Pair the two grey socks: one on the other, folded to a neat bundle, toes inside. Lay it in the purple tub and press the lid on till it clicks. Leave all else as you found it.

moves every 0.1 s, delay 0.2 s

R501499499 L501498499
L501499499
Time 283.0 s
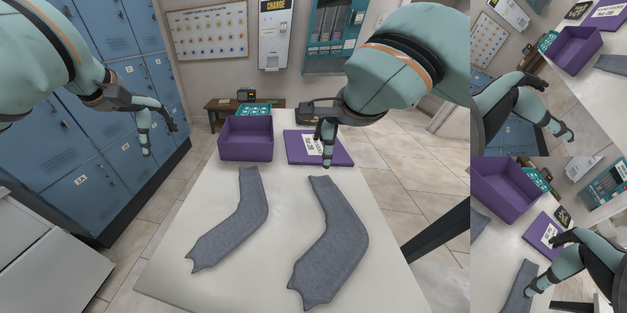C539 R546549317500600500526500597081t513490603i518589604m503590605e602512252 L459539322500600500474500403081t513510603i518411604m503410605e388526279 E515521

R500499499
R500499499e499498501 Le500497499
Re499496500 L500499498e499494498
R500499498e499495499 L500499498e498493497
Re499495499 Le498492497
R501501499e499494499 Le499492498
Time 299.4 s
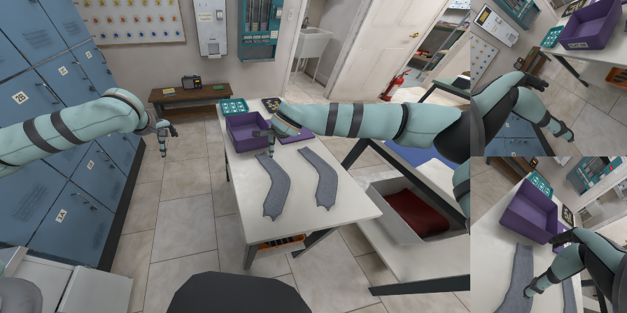C547 R535594355500600500511500599081t513490603i518589604m503590605e597534293 L448583347500600500489500401081t513510603i518411604m503410605e384547283 E506541

B500513473
B500517465
B500520458
B500523452
B501526446
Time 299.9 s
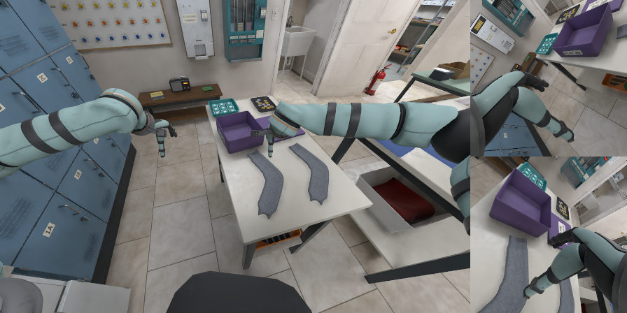C547 R534594356500600500511500599081t513490603i518589604m503590605e594534292 L447583347500600500489500401081t513510603i518411604m503410605e382547284 E506541

B501528440
B501530435
B501532431
B502535428
B502536424
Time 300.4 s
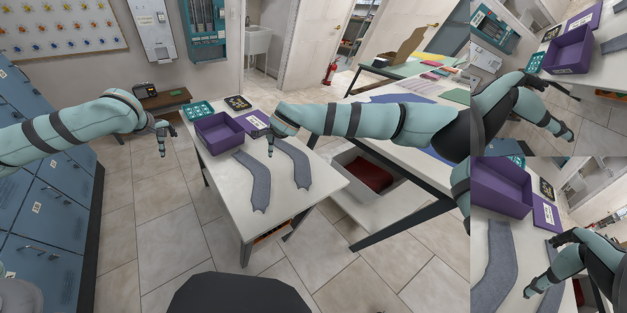C547 R533594356500600500511500599081t513490603i518589604m503590605e594534291 L447583347500600500489500401081t513510603i518411604m503410605e382547286 E506541

B502537421
B502538420
B502539419
B502538419
B502538420
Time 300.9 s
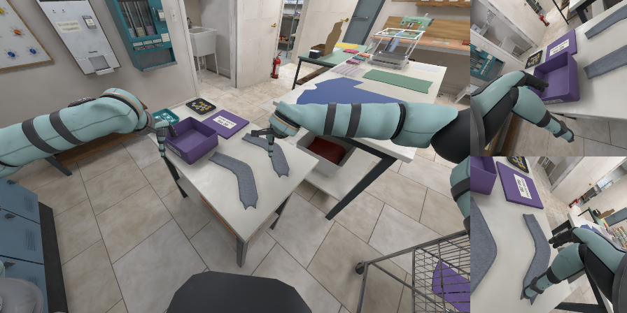C547 R534594356500600500511500599081t513490603i518589604m503590605e594534291 L447583347500600500489500401081t513510603i518411604m503410605e382547286 E506541

B502537422
B501536423
B501535426
B502534430
B502532434
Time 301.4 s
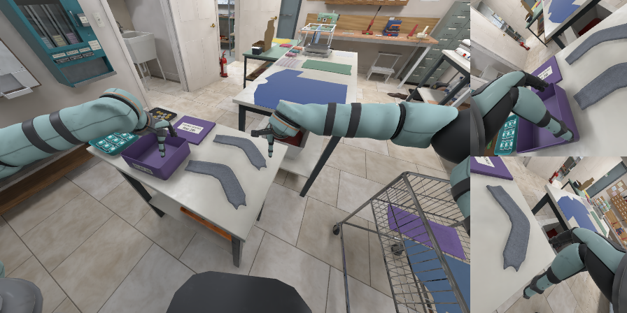C547 R534594356500600500511500599081t513490603i518589604m503590605e594534291 L447583347500600500489500401081t513510603i518411604m503410605e382547286 E506541

B501529438
B500526443
B500524450
B501521456
B501517463
